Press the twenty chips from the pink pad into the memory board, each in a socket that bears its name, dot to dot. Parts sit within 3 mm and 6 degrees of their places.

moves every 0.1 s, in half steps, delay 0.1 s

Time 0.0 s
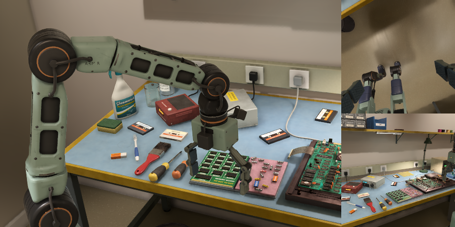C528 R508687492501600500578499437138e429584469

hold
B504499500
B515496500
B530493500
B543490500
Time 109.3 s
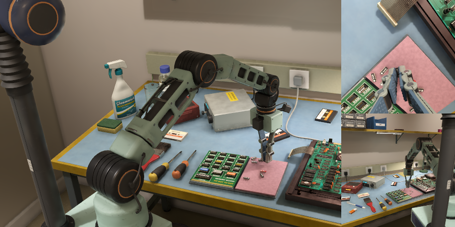C528 R556742601501600500553500415007e499631547

R474482518500552500500
R453484530499542498500
R434496540497538500500
R422502550498538501500
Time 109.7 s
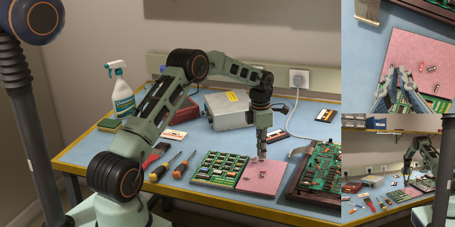C528 R550739605501600500509500400007e493629551

R419502555500538500500
R429506546500538500500
R442510536500538500500
R465516523500534500500
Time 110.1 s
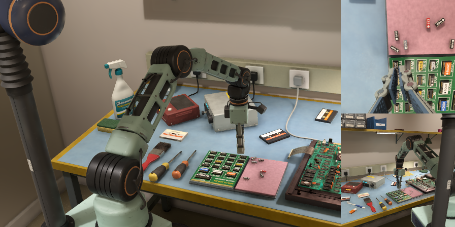C528 R534740616501600499480499402007e483629557

R482516512500528500500
R494512505501516502500
R498504501
hold
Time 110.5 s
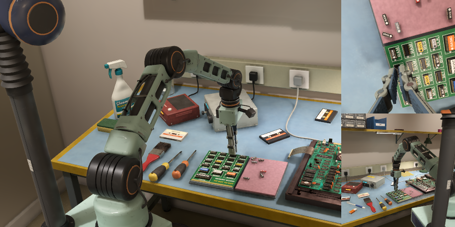C528 R528743619500600499460499408007e479631560

hold
R502504499
R502510499
R500512500
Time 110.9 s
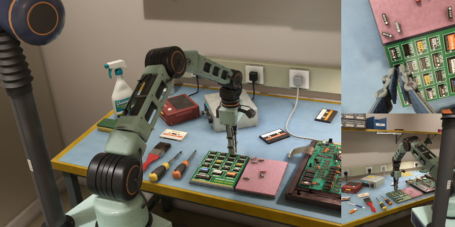C528 R528743619500600500460500408007e479631560

R500514500
R500522500
R500534500
R500542500
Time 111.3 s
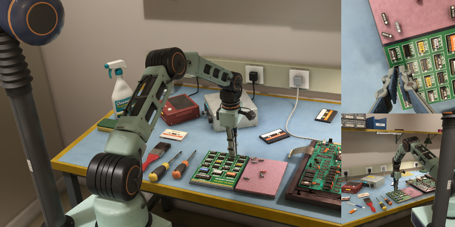C528 R528745619500600500461500408007e480632561

R500542500
R500528500
R500512500
R500502500
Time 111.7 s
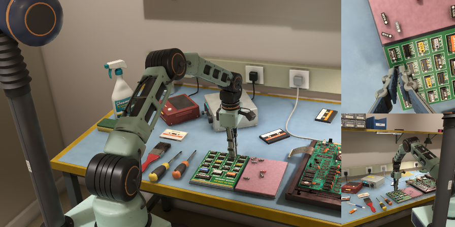C528 R528745619500600500461500408007e480632561

R500496500
R500494500
hold
hold
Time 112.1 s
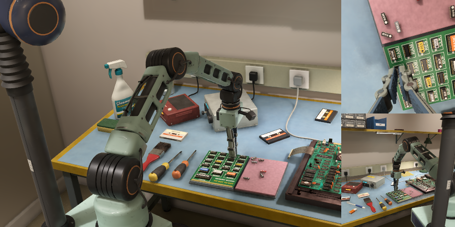C528 R528745619500600499461499408007e480632560

R500494500500500500510
R500494500500500500508
hold
hold
R500496500
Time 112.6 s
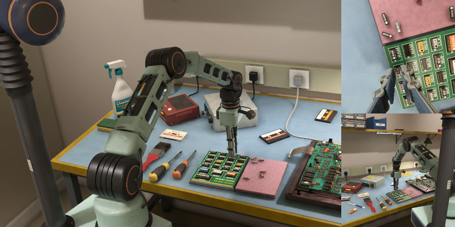C528 R528744619500600500461500408015e479631560

R499484498
R506476498
R517476492500498500500
R533484484500496500503
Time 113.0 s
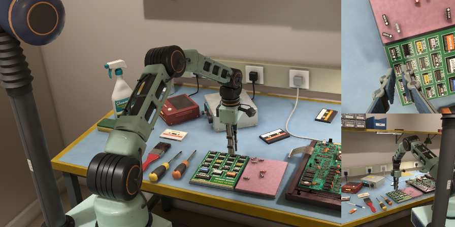C528 R529741619500600500461500408015e479630560

R550494476500496500500
R564500472500496500500
R573500467500494500500
R569504468
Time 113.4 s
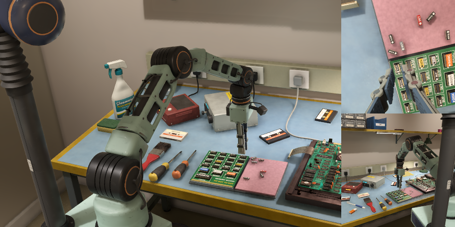C528 R539739614500600500463500407018e485630557

R556510473500496500500
R539514482500494500500
R524514488
R512510496
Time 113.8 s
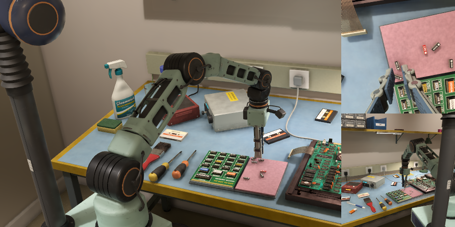C528 R552740608500600499467499406018e493634554

hold
hold
hold
hold
R500508500
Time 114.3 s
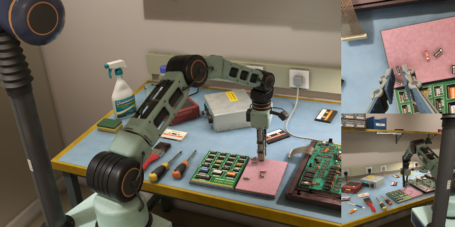C528 R553742607500600499468499405018e494635554

R500516500500498500500
R500518500
R500514500
R500508500
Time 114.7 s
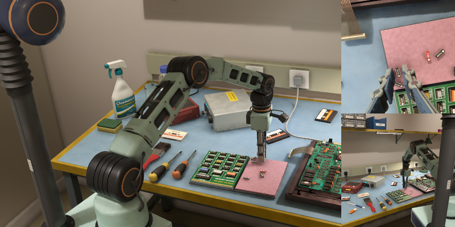C528 R553744607500600499468499405018e494637555

hold
hold
R500500500500500500482
hold
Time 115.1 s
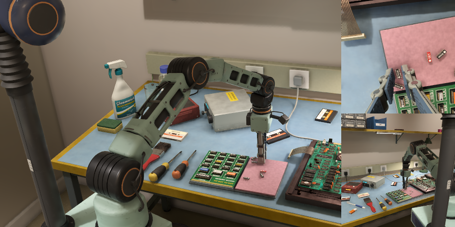C528 R553745607500600499468499405018e494637555

hold
hold
hold
hold
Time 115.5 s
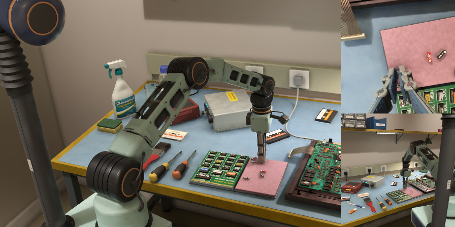C528 R553745607500600499468499405006e494637555

hold
hold
R500486500
R497472503
R484468505500502500500
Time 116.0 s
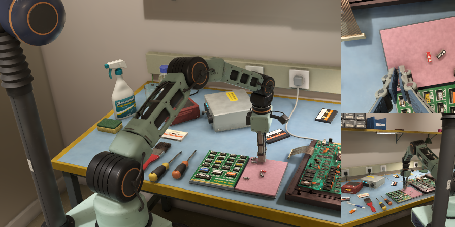C528 R553744607500600499468499405006e494637555

R468476508500504500500
R444486514
R425494522499504498500
R409500527497504500500
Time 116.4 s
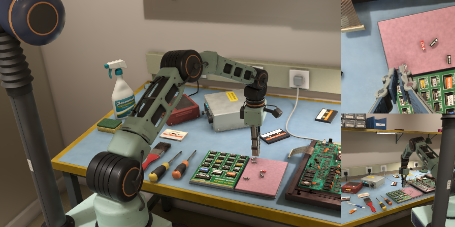C528 R546739609500600500467500406006e489631555

R400500529498504501500
R399500527500504500500
R399500527500504500500
R414506523500504500500
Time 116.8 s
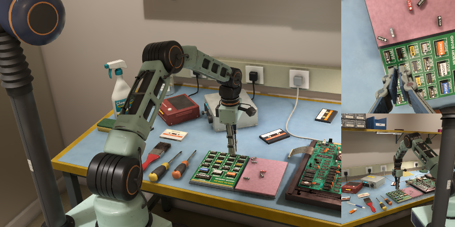C528 R525739615501600499464499407006e476624558

R433512518501504502500
R459516510500504503500
R477516506
R493512503500502500500
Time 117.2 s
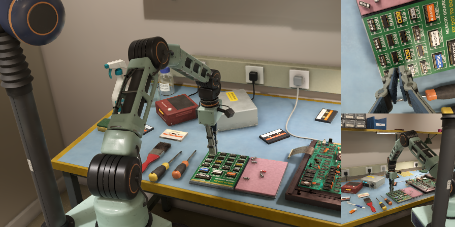C528 R510741620500600499461499408006e468623559

R498504501
hold
hold
R500504500
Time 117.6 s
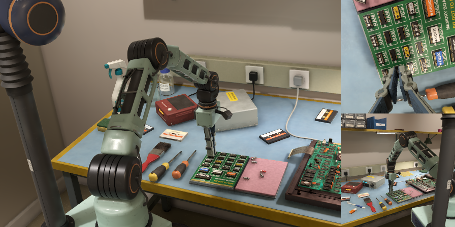C528 R509743620500600499460499408006e468623560

R500508500
R500512500
R500514500
R502522499
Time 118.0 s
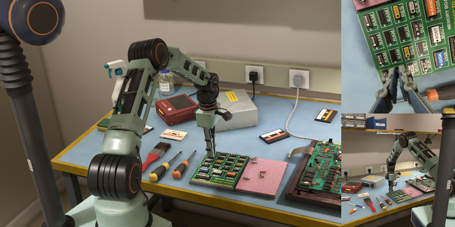C528 R509744620500600499460499408006e468624561

R502534499
R502540499
R500540500
R500526500
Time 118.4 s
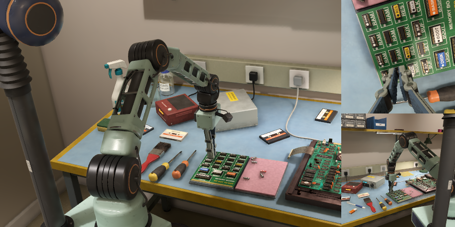C528 R509745620500600500460500408006e469625561

R500510500
R500502500
R500494500
hold
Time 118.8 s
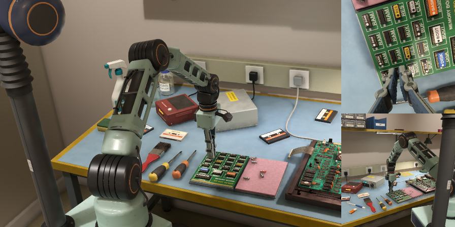C528 R509745620500600499460499408007e468625561

hold
R500494500500500500510
R500494500500500500508
hold
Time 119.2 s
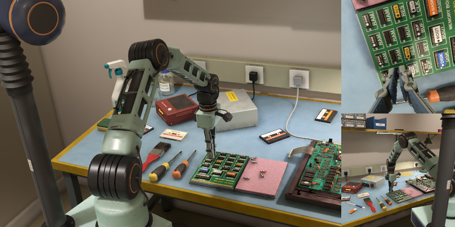C528 R509745620500600499460499408007e468625561

hold
R500494500
R500484500
R506476498500492500500
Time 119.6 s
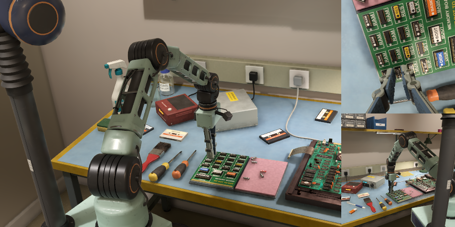C528 R509743620500600499460499408015e468624560

R513476497500480500500
R525484496501470502503
R538494493501466502500
R549500491500466500500
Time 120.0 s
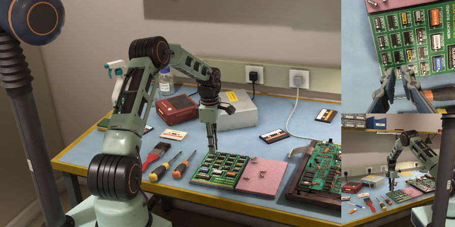C528 R512739619500600500473500404015e470622558

R557500491500466500500
R558500489500464500500
R560500488500464500500
R558500489500466500500
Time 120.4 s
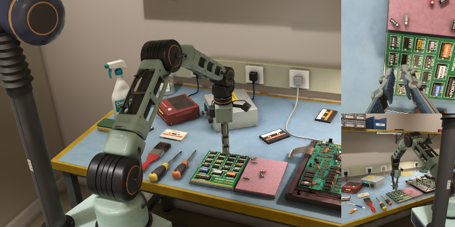C528 R524739617500600499499499400018e478624556

R560502488500466500500
R560502488500466500500
R560500488500466500500
R554504490500466500500
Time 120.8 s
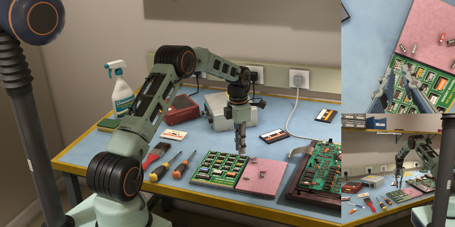C528 R537739615500600499526499403018e487628554

R543508493502466499500
R531514493502468499500
R517514496500472500500
R509510498500480500500
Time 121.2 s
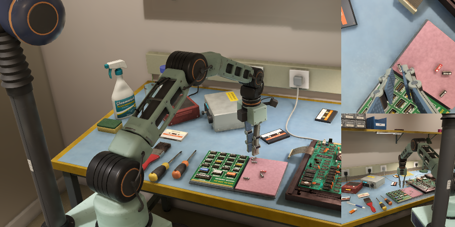C528 R546740613501600500550499413018e494633552

R503504500
hold
R500500500500500500500
hold
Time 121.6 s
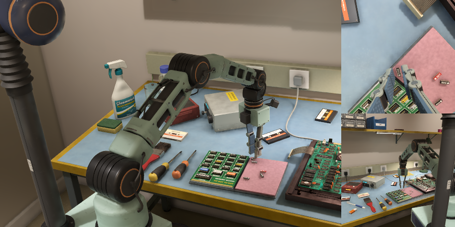C528 R548742612501600500557499418018e495634552

R500504500
R500512500
R500518500
R500518500
R500512500
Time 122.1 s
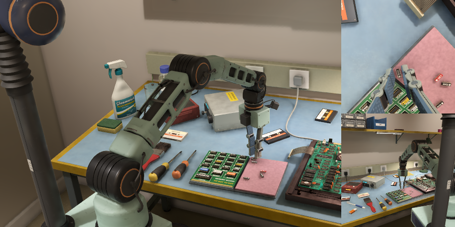C528 R548744612501600500557499418018e496636553

hold
R500500500
R500500500500500500482
hold
hold
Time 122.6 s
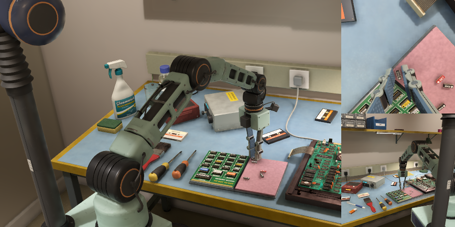C528 R548745612501600500557499418018e496636553

hold
hold
hold
hold
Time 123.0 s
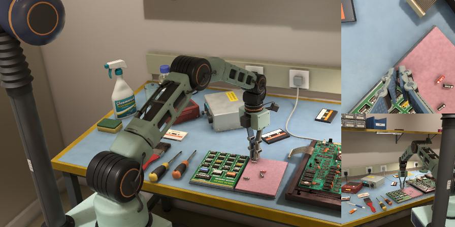C528 R548745612500600500557499418007e496636553

hold
R500486500
R498472501500502500500
R493468501500514500500
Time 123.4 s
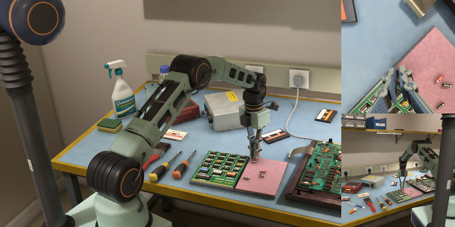C528 R548743613501600500557499418006e496636553

R486476501500526500500
R474486503500532500500
R467496503500534500500
R461500503497534500500
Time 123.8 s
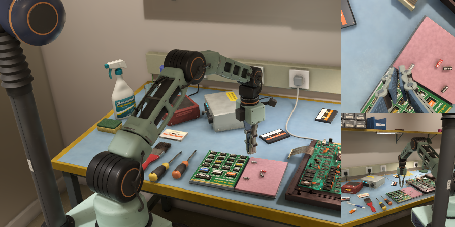C528 R543739613501600500540500408006e492631553

R455500505498534501500
R454500506500536500500
R455500505500536500500
R455500505500534500500
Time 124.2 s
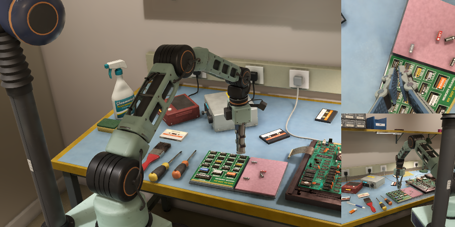C528 R534739614501600500514500401006e486627554

R455500505500534500500
R455500505500534500500
R455502505498534501500
R463504504498536501500
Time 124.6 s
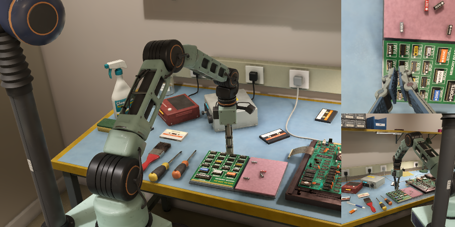C528 R524739615500600500488500401006e479624556

R471510503500534500500
R481516502500530500500
R490516500500524500500
R496512501500514500500
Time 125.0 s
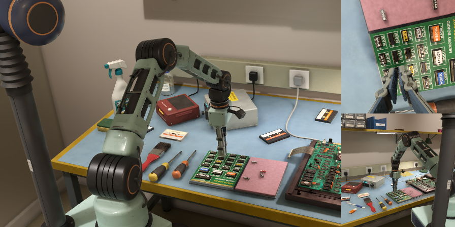C528 R518742616500600499464499407006e474623558

hold
hold
hold
R500504500
R500508500
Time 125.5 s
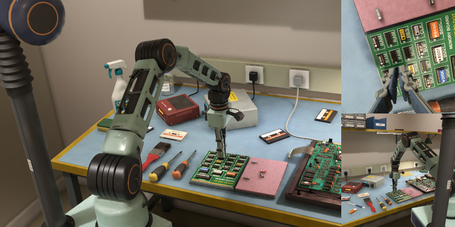C528 R518743616500600500460500408006e473624558

R500512500
R502514499
R500522500
R500534500
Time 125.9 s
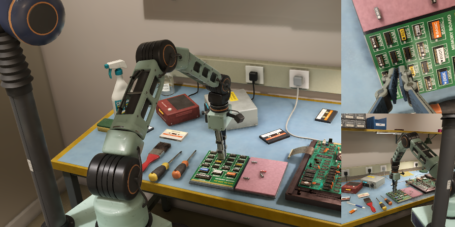C528 R518745616500600500460500408006e474625559

R500540500
R500540500
R500526500
R500510500
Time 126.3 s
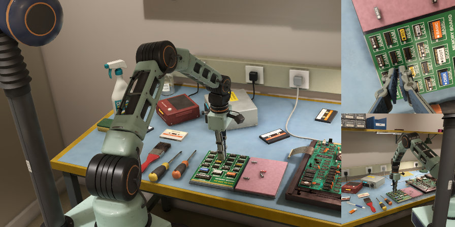C528 R518745616500600500460500408007e474626559

R500502500
R500494500
hold
hold
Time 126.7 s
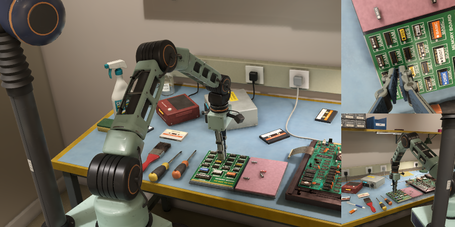C528 R518745616500600499460499408007e474625559

R500494500500500500510
R500494500500500500509
hold
hold
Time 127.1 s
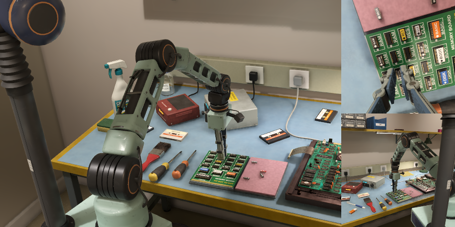C528 R518744616500600500460500408016e473625559

R500496500
R500484500
R503476495
R509476483
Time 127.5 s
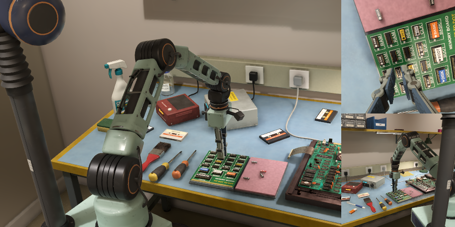C528 R518742616500600499460500408016e473624558

R518484465500500500503
R526494449
R533498435
R538500426
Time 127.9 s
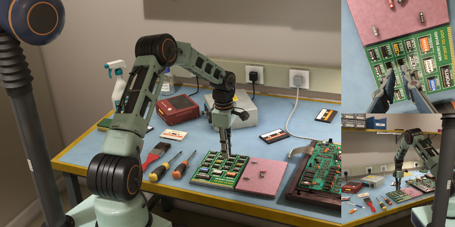C528 R523739607500600500460500408016e474619554

R541500423
R540500425498502501500
R536504430
R529510441
